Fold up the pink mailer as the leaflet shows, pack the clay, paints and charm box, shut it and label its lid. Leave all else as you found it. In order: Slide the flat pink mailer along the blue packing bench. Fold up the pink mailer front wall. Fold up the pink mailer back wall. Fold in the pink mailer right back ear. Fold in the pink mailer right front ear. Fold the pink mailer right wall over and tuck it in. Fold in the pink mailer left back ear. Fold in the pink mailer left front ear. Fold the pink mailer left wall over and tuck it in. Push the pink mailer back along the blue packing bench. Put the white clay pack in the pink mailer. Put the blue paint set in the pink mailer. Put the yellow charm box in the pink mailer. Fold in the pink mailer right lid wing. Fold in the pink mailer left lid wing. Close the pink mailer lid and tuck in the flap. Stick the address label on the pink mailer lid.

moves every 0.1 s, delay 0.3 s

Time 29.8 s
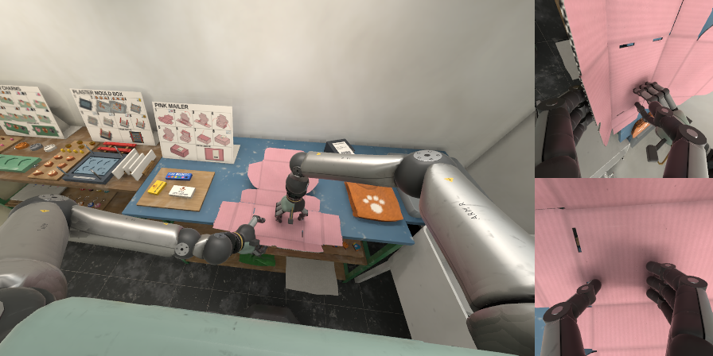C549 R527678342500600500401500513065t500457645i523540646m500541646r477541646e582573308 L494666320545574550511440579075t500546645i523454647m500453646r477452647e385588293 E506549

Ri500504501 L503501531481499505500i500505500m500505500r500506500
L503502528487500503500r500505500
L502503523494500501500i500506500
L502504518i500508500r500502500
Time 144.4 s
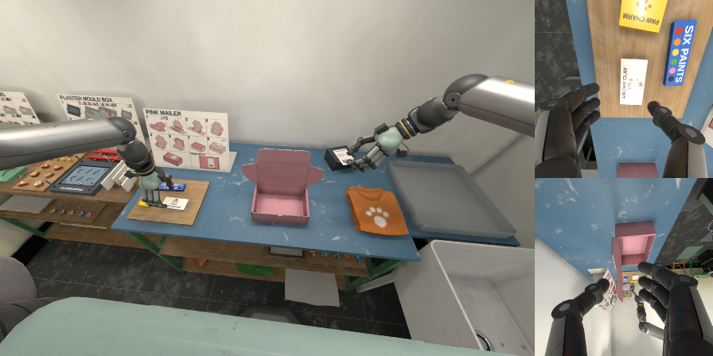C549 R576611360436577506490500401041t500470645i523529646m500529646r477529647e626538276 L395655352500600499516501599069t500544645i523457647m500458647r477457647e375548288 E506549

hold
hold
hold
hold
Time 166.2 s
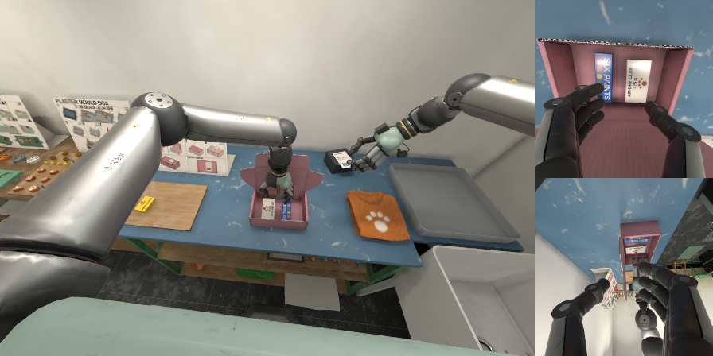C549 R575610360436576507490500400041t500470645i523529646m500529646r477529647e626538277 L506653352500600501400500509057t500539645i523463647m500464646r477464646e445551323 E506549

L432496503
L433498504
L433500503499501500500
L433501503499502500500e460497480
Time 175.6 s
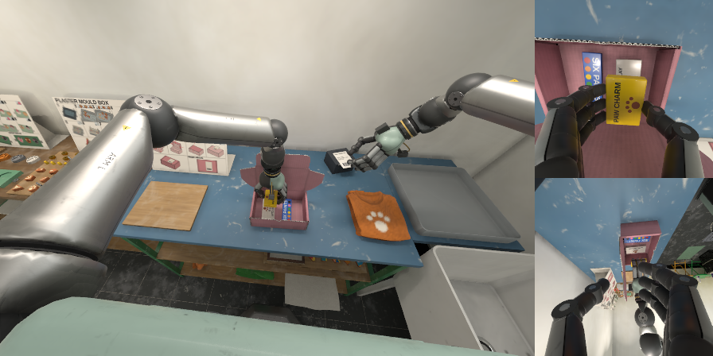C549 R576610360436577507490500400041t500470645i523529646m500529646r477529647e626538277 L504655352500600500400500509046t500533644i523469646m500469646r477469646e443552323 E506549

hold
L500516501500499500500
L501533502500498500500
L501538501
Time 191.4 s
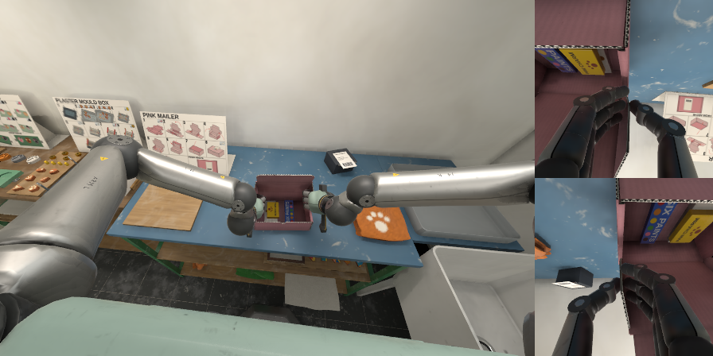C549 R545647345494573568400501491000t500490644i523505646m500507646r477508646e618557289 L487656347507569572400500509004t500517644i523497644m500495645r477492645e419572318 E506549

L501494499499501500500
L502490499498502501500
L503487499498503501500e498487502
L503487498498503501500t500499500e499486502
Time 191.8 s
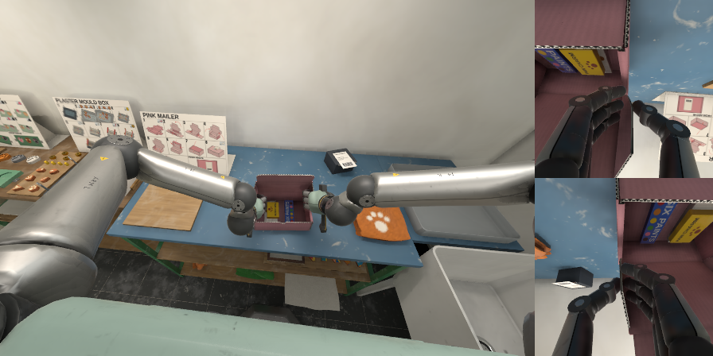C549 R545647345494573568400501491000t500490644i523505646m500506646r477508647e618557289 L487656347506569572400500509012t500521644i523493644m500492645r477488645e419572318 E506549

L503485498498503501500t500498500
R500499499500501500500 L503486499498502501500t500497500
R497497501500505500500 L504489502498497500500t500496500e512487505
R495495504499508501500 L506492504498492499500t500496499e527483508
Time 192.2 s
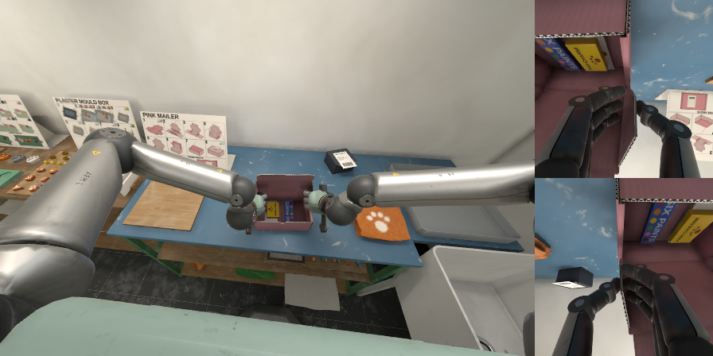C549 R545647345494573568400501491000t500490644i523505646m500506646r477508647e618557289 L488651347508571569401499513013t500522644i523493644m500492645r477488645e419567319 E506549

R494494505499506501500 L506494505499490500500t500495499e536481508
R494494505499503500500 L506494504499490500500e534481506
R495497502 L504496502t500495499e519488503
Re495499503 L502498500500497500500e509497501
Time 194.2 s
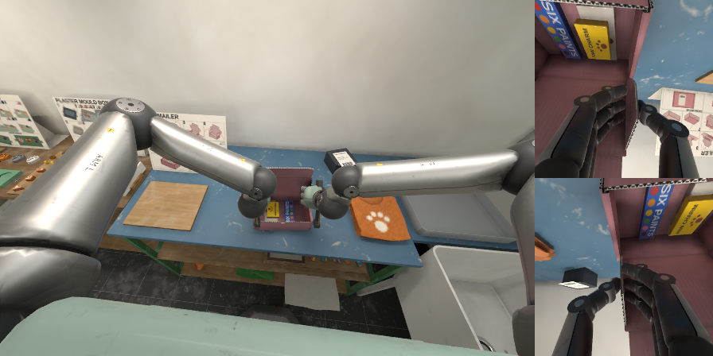C549 R543645347500574567400500500000t500489644i523505646m500506646r477505646e610556295 L491646349500574567400500500008t500522645i523496646m500496646r477495646e434554323 E506549

hold
Lm500504499
R498499499 Li500504498r500502500e503494500
L500499499t500491497m500505498e504489499
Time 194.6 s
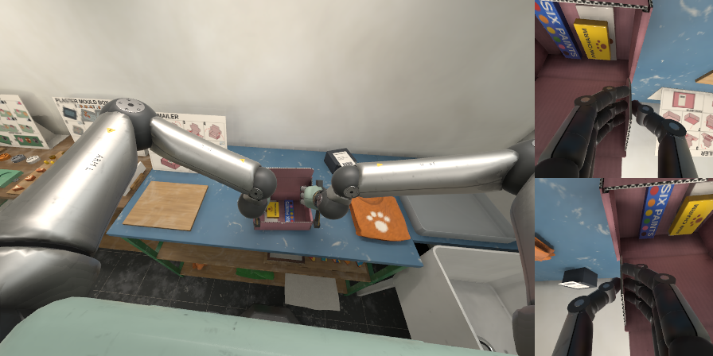C549 R543645347500574567400500500000t500489644i523505646m500506646r477505646e610556295 L491646349500574567400500500000t500516643i523499645m500499645r477497644e434554323 E506549

R497499499 Le505490500
R498502496 L500502496e507493500
R498505493501500500500t500513494r500497499 L500505493501501500500t500490496e510497501
R498509490502500500500 L500509490502501500500i500504499e518497501
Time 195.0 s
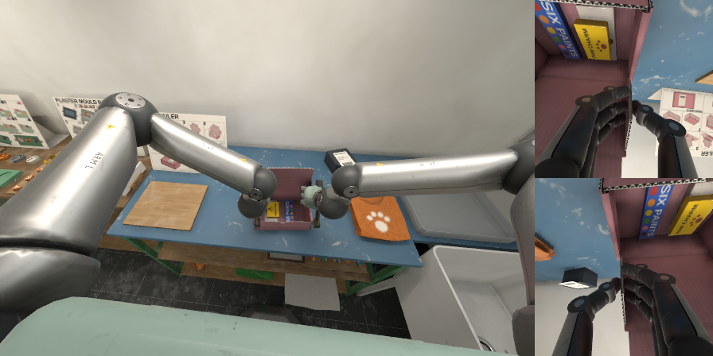C549 R543645347500574567400500500000t500489644i523505646m500506646r477505646e610556295 L491646349500574567400500500000t500516644i523499645m500499645r477498644e435551323 E506549

R498511489503500500500 L500512489502500500500e523496500
R499513489503500500500 L499513488502500500500e526498500
R500514489503500500500 L498514489503500500500e526501499
R501514491503499500500 L497515491503500500500e521507499
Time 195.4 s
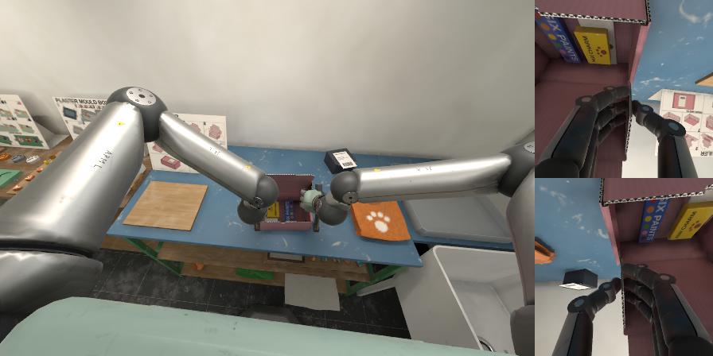C549 R543648345500573568400500500000t500490644i523506647m500506646r477505646e610558295 L492648347500573569400500500000t500516644i523499645m500499645r477499644e440549323 E506549

R501513493502500500500 L497514492e513512501
R501507496501500500500i500492496r500497499 L498509495
L498504497500500500500
hold
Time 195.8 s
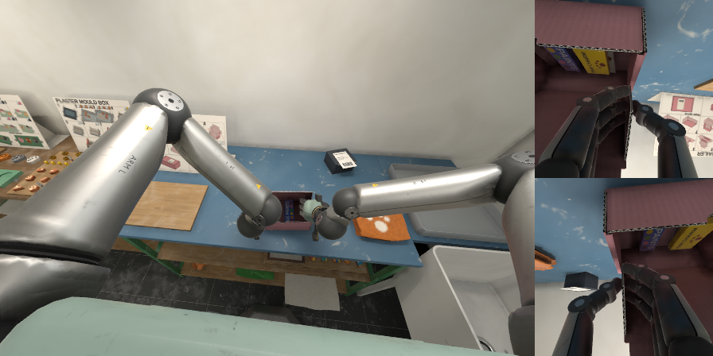C549 R543654341500570572400500500000t500491644i523506647m500507646r477506646e611562295 L491654343501569572400500501000t500515644i523499646m500499645r477498644e451549323 E506549

hold
Rt500509496i500495498r500497499 Lt500491497i500505497m500506498r500503499
Rt500508496i500496498m500496498r500498499
hold
R498499500t500508497
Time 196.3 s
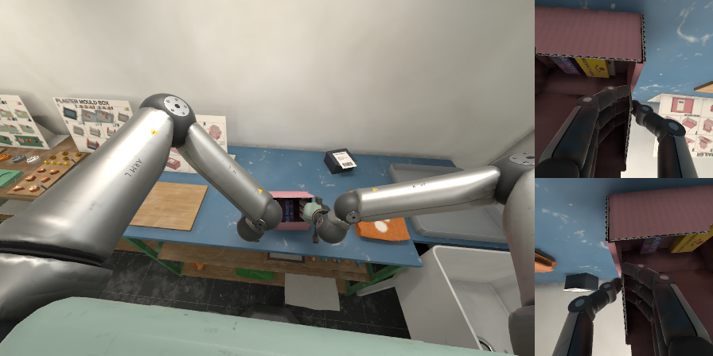C549 R543655340500569572400500500000t500491644i523506646m500507646r477507646e611562294 L491656343501569572400500501000t500515644i523499645m500499646r477498644e453552323 E506549

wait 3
R499500500t500504498i500498499m500498499r500499500
R499500501t500500499i500499500m500499500r500499500
Rt500499500i500501500m500501500r500501500
R499498499t500499500
R499492492499499499500t500499500i500502500m500502500r500502500
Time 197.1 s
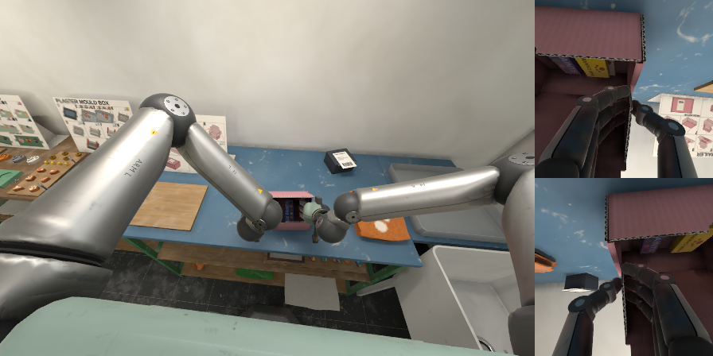C549 R543655341500569572400499500000t500490644i523506646m500507646r477507646e611562294 L491656343501569572400500501000t500515644i523499645m500499646r477498645e453552323 E506549

R500484485498500500500t500499500i500502500m500502500r500502500 Li500506497m500507497
R500478478t500496500i500506500m500506500r500506500
R500477475t500491500i500511500m500509500r500509500e492500505
R502477475499500499500t500488500i500513500m500512500r500512500e488490511
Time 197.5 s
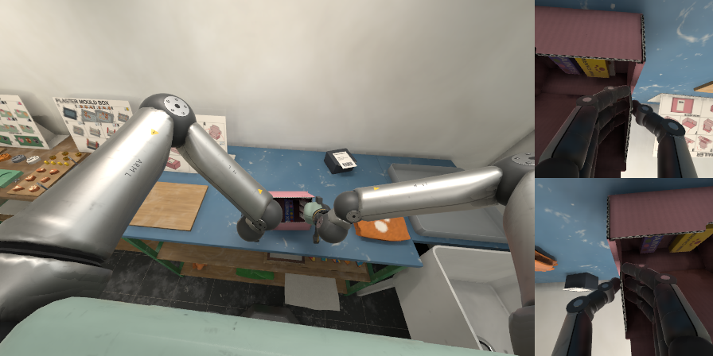C549 R543653339499570571400500499003t500488645i523507647m500508646r477508646e611562294 L491656342501569572400500501000t500515644i523499645m500499646r477498644e453552322 E506549

R508478477498500499500t500487500i500514500m500513500r500513500e489474509
R523483482496500499500t500487500i500513500m500513500r500513500e519468488
R535489489493499498500t500487500i500513500m500513500r500513500
R531488497491493498500t500487500i500512500m500512500r500512500
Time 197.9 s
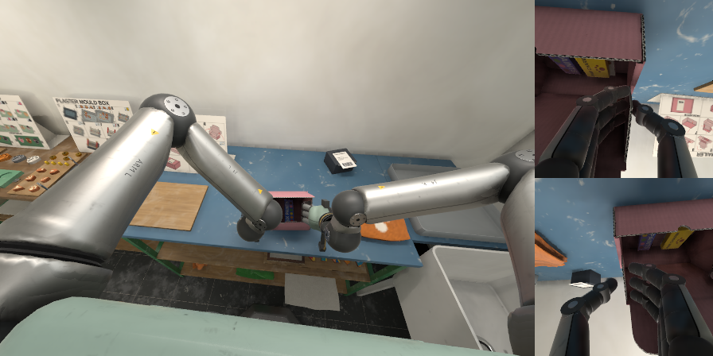C549 R544644329499571570400499499020t500480645i523518646m500518646r477518646e610562295 L491656343501569572400500501000t500515644i523500645m500499646r477498645e453552323 E506549

R518486504491485498500t500487500i500512500m500512500r500512500
R511484508492481497500t500487500i500512500m500512500r500512500
R509484509492480497500t500489500i500510500m500510500r500510500
R510480512489474496500t500493500i500507500r500507500
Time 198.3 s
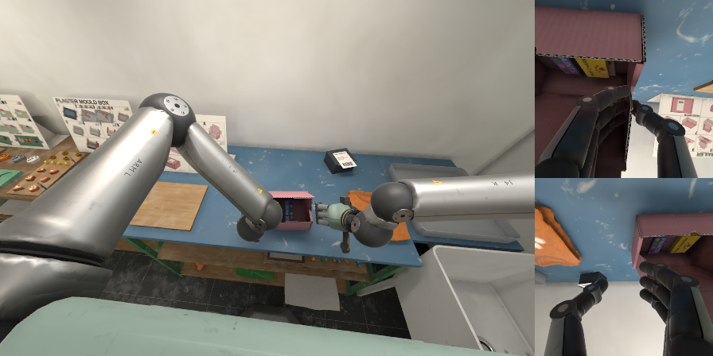C549 R556638325496579562400501492049t500466645i523532647m500532646r477532646e625552282 L490655343500569572400500501000t500515644i523500645m500499646r477498645e452551323 E506549

R514475515486467494500e505480486
R507470516485463493500t500499500e491471508
R494468516485461492500e476465529
R475467515487461490500
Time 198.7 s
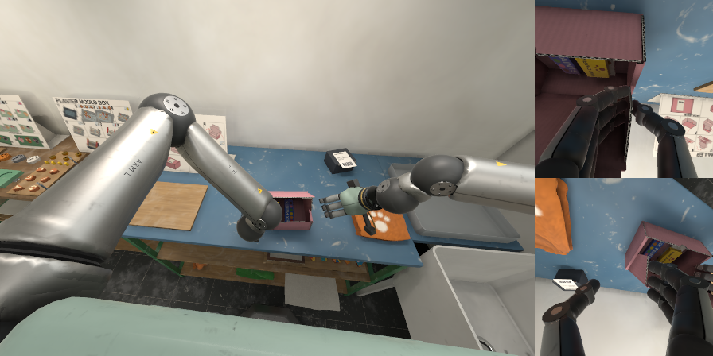C549 R561631330481587545410503457070t500455645i523543647m500543646r477543646e636548265 L491655343501569572400500501000t500515644i523500645m500499646r477498645e452551323 E506549

R459467514489463489500
R449471513491466489500
R445479513492470490500
R445493513493477492500
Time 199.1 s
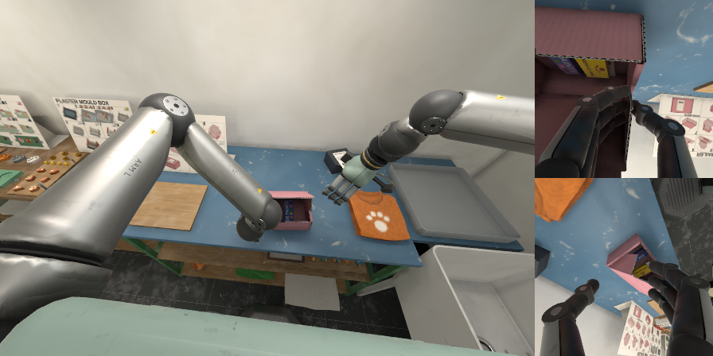C549 R556617336476596513447498415071t500454645i523544647m500543646r477544646e628534274 L490655343500569572400500501000t500515644i523500645m500499646r477498645e452551323 E506549

R445507514493484494500e426495537 Lt500491497m500508496
R444518515493488496500e422504533
R445523516494491496500
R447525514495493497500
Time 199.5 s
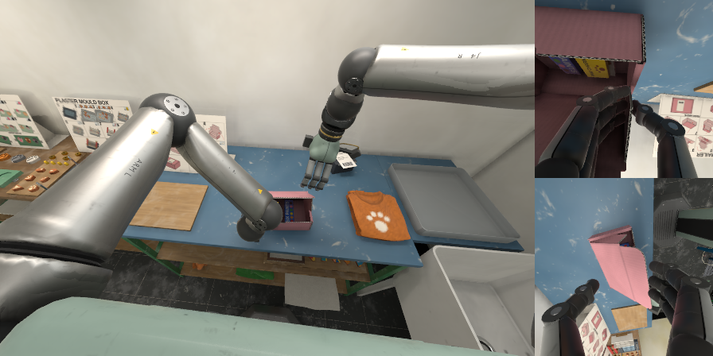C549 R534611342487599493484491402071t500454645i523544647m500543646r477544646e599523295 L491655342501569572400500501000t500515644i523500645m500499646r477498645e453551323 E506549

R454523511495494497500
R466522502496495498500
R479520492499497499500
R492514490500499500500
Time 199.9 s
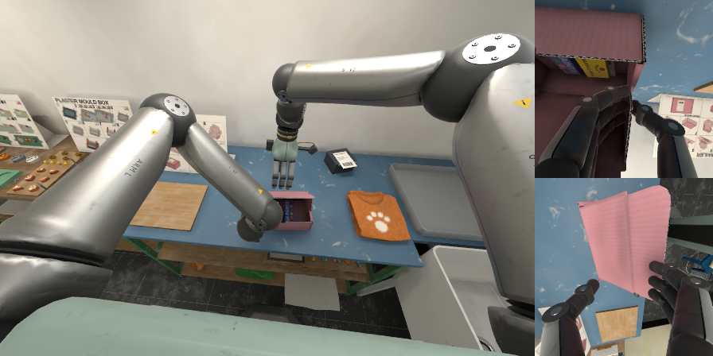C549 R511621349494598482497482402071t500454645i523544647m500543646r477544646e566527306 L491656342501569572400500501000t500515644i523500645m500499646r477498645e453551322 E506549

hold
hold
hold
hold
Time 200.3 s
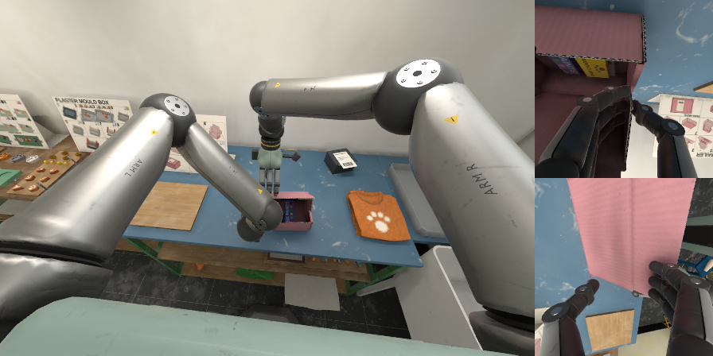C549 R503628347497598479501479402071t500454645i523544647m500543646r477544646e553534308 L491656342501569572400500501000t500515644i523500645m500499646r477498645e453551322 E506549

hold
hold
R502499498
hold
hold
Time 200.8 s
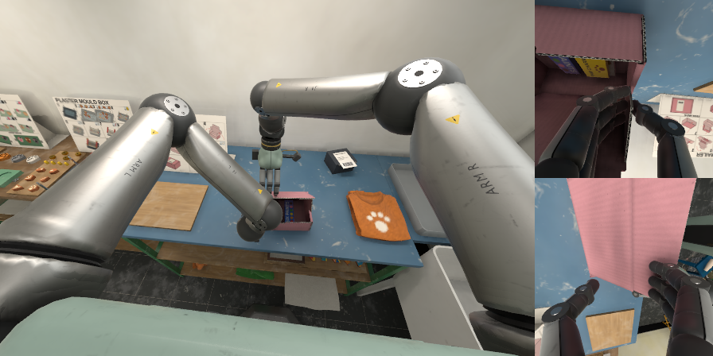C549 R503628347496598479500479402071t500454645i523544647m500543646r477544646e553534308 L491656342501569572400500501000t500515644i523500645m500499646r477498645e453551322 E506549

hold
L498501499t500495498i500503498m500505497r500502499
L497501499500501500500t500499500i500501500m500501500r500501500
L496501499t500501500i500499500m500499500r500499500
L495499498
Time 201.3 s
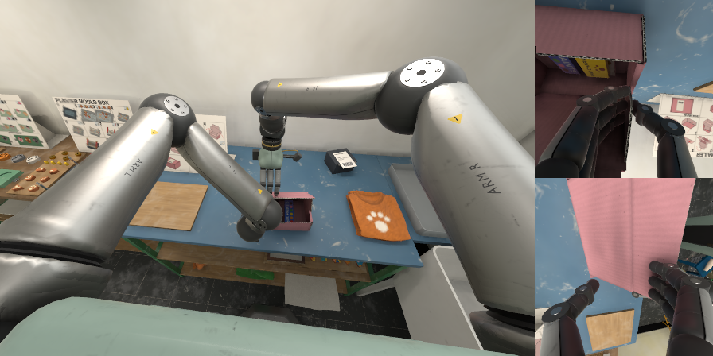C549 R504628347496598479500479402071t500454645i523544647m500543646r477544646e554533308 L491656342501569572400500501000t500515644i523500645m500499646r477498645e453551322 E506549

L496493492499501500500t500501500i500499500m500499500r500499500
L497485484498501500500t500502500r500499500e507482498
L498478479t500505500i500496500m500496500r500496500e526470493
L498475475t500508500i500488500m500488499r500488500e533468490
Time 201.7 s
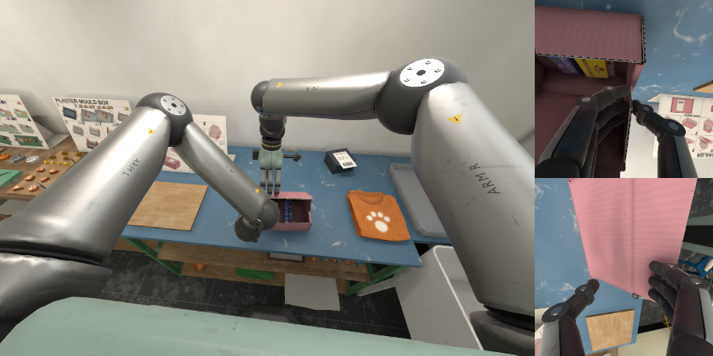C549 R504628347496598479500479402071t500454645i523544647m500543646r477544646e553533308 L489655342501569572400500502001t500516644i523498646m500497646r477496645e451551322 E506549

L495476474499499501500t500511500i500482500m500484498r500484501
L490478475498499501500t500513500i500480501m500479500r500482501e510478494
L476485483495499501500t500514500i500482501m500482501r500484501e482479498
Ri500502500 L465491490493500500500t500514501i500485501m500484502r500485501e447481504
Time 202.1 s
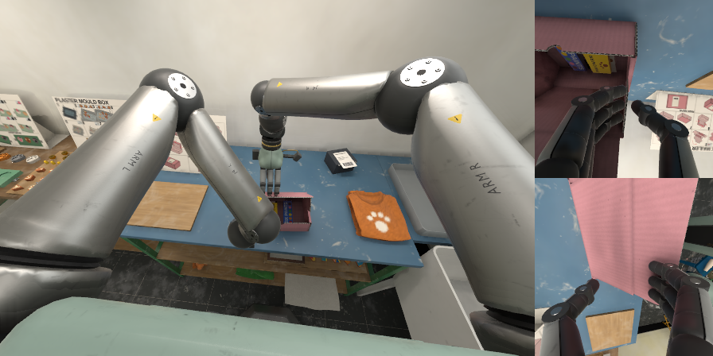C549 R504628347497598479500479402071t500454645i523543647m500543646r477544646e553534308 L489646333503571571400501503012t500521644i523492646m500491646r477490645e460541320 E506549

L470496497492500495500t500514500i500486500m500487501r500486500e420489504
L480499501493500491500t500513500i500487500m500488500r500487500
L487500503493501489500t500513500i500487500m500488500r500487500
L490499504493501489500t500513500i500487500m500488500r500488500
